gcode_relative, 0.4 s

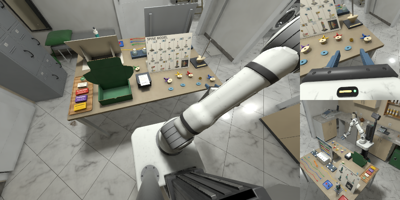R 349 -413 133, 84 -25 -48, -28 -96 0, 60. Base. Head -13 59. Camera -11 135 717, 50 -11 -86, -22 -98 0

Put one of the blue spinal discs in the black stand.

G91 G1 X68.5 Y-5.2 Z-49.5 A1.8 B5.5 C-0.1 S59.7
